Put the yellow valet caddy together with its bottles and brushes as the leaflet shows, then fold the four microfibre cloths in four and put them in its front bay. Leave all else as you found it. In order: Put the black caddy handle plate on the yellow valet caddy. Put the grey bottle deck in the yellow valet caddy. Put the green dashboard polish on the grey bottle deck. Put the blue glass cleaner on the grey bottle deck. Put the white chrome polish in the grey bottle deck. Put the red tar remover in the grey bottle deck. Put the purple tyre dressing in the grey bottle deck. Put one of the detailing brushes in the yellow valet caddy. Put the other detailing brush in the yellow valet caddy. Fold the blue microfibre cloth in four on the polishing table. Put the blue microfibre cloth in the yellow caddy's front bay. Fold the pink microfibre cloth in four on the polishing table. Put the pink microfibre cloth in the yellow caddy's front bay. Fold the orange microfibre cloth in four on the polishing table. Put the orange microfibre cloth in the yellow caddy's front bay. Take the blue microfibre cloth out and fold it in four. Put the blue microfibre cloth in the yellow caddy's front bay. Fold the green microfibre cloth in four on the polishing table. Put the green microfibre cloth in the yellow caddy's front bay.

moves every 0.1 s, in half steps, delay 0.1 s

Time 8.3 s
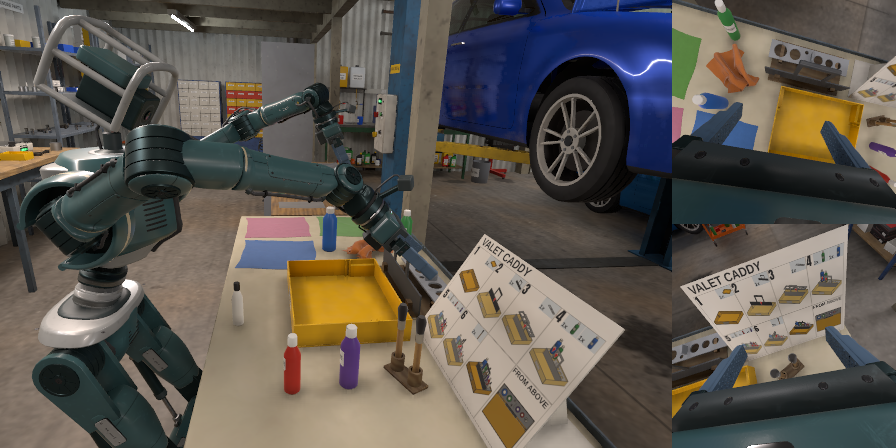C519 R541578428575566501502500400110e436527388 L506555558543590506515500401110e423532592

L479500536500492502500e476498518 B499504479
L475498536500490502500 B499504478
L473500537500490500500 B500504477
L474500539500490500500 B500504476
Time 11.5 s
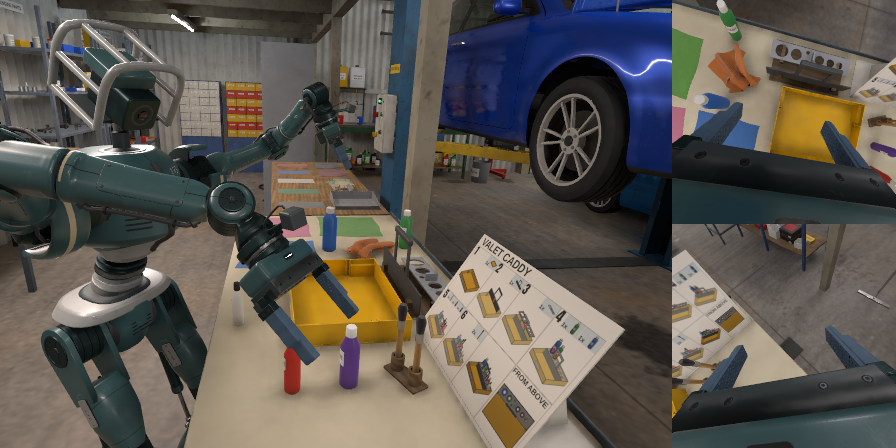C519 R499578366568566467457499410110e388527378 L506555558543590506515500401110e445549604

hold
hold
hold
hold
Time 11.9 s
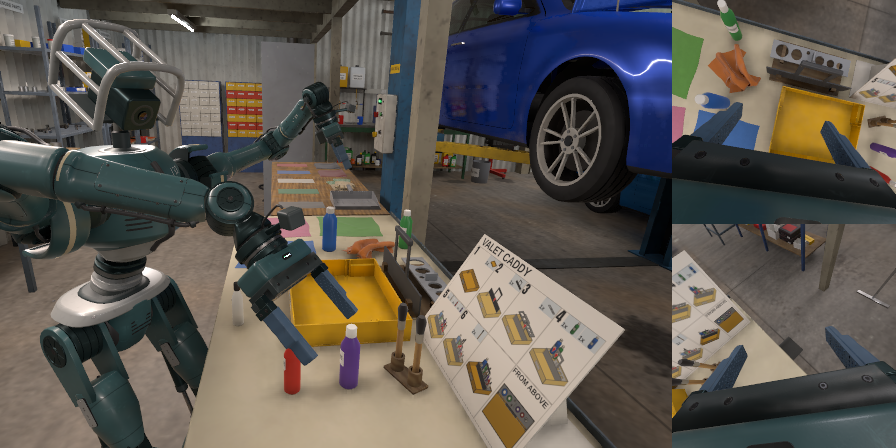C519 R498578366568566467456499410110e387527378 L506555558543590506515500401110e445549604

B500500499
B500502490
B500505473
B499508455
B499511442
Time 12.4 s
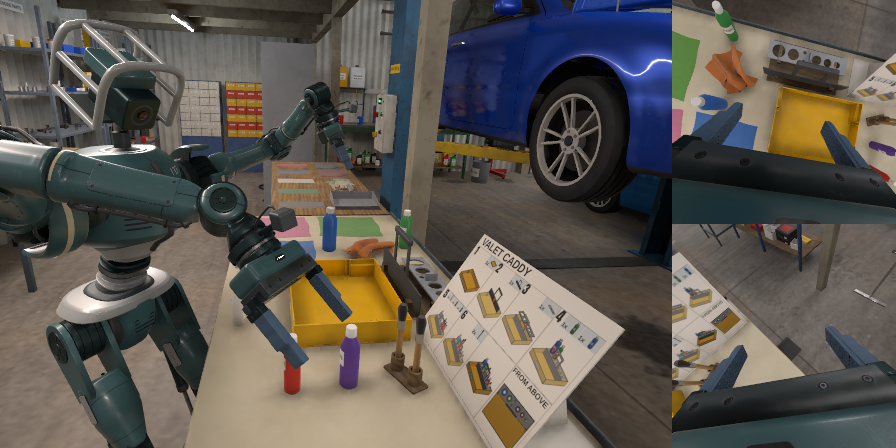C519 R494578363566566465453499412110e384527378 L508555555543590505512500401110e449549602

B499512436
B499511438
B499509448
B499507464
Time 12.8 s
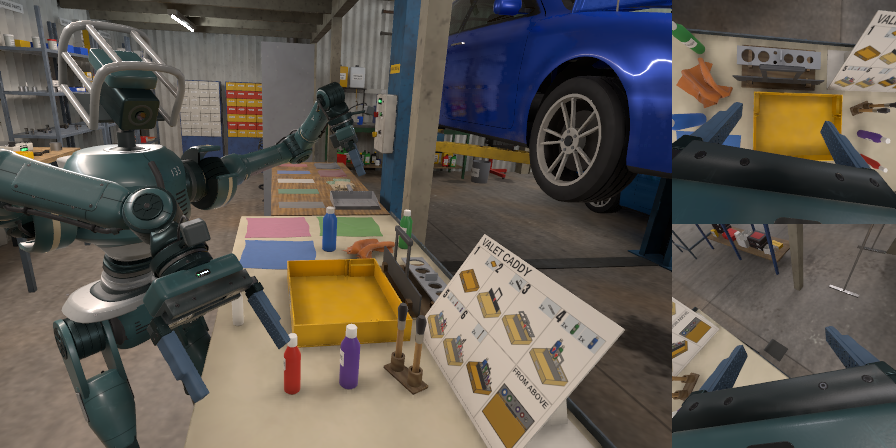C519 R471578347559566454439499421110e365527381 L518555533543590498495500400110e468549590

B500503483
hold
hold
hold
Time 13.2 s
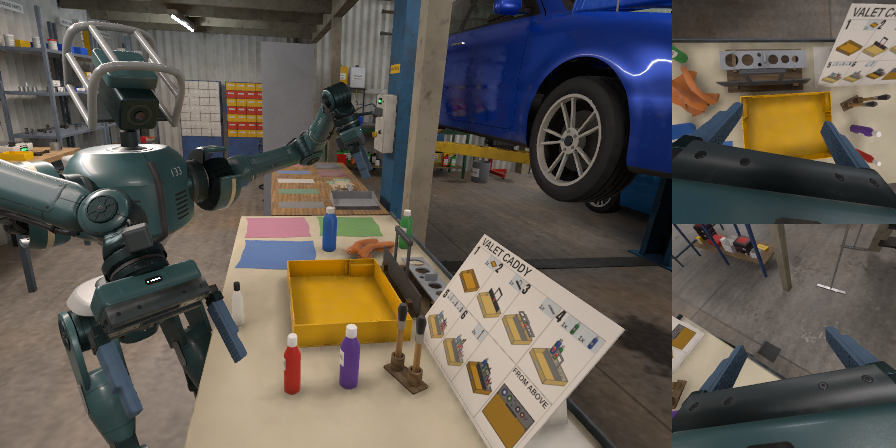C519 R461578342556566450434500425110e358527383 L521555525543590495488500401110e475549584

hold
hold
hold
hold
R498500498
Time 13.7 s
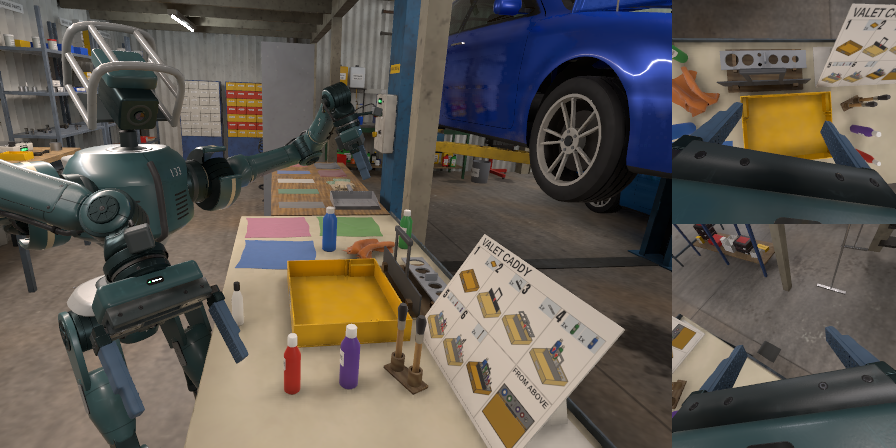C519 R462578341556566450434499425110e358527383 L521555525543590495488500401110e475549584

R494498497504504498500
R485496491509508493500
R475494486513512491500e476494498
R466492483517514488500e468492499
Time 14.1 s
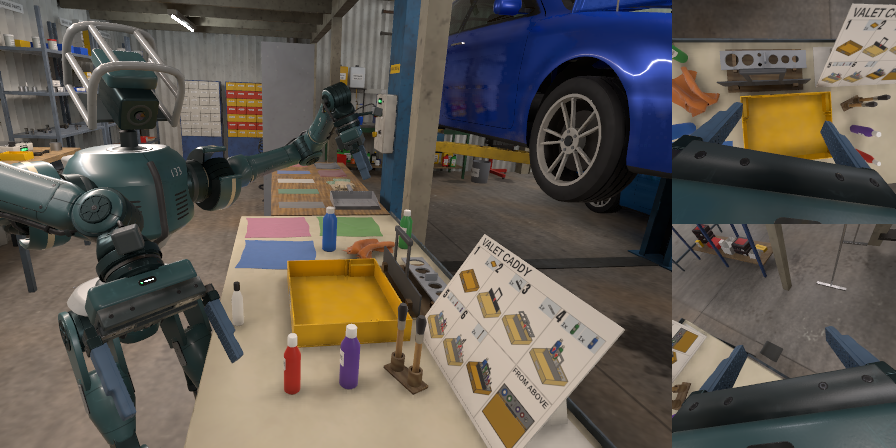C519 R459578340556566451431505428110e357528383 L521555525543590495488500401110e475549584

R458490482523518484500e460492498
R450490479530524479500e451494495
R443490475536528475500e445496495
R438490478539532470500e438498498
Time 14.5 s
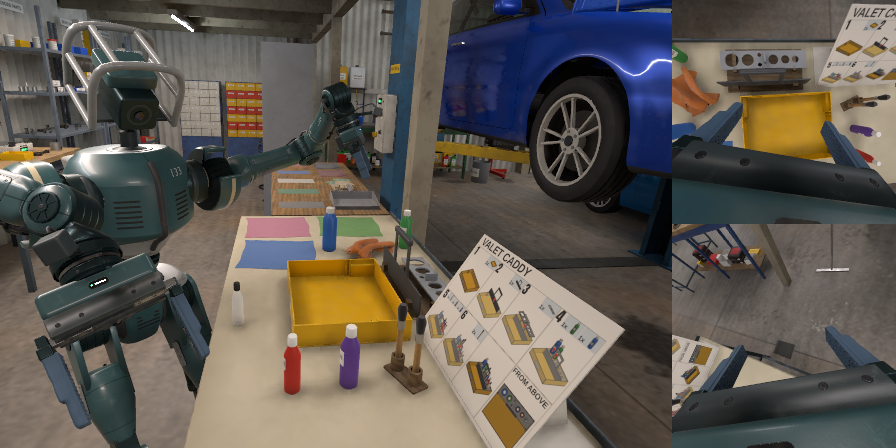C519 R450576336558568454423526442110e348526382 L521555525543590495488500401110e475549584

R434490480545534468500e430502499
R430490482551538463500e426508499
R428492487556540459500e420514502
R429496493564542454500e416522504
